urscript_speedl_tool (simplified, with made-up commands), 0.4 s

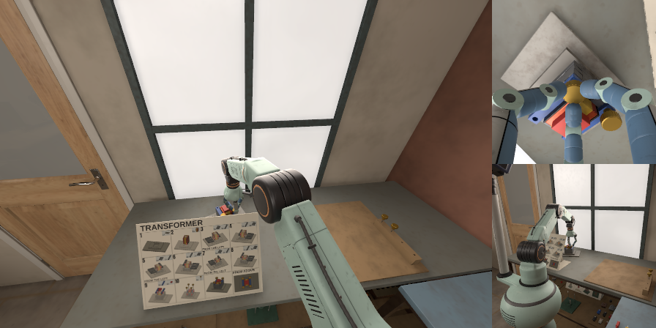R -56 621 569, 1 100 0, -71 0 -70, 17, tips 0 -17 146, 15 7 146, -14 8 146. Base. Camera 734, 0 53 85, 100 0 0

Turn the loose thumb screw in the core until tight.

speedl(in_tool([0.000, 0.000, 0.000, -0.01, 0.00, 2.05]), a=5)
rq_move(251)
set_thumb([0.000, 0.000, 0.000])
set_index([-0.004, 0.004, 0.000])
set_middle([-0.003, -0.001, 0.001])
set_base([0.000, 0.000, 0.000])
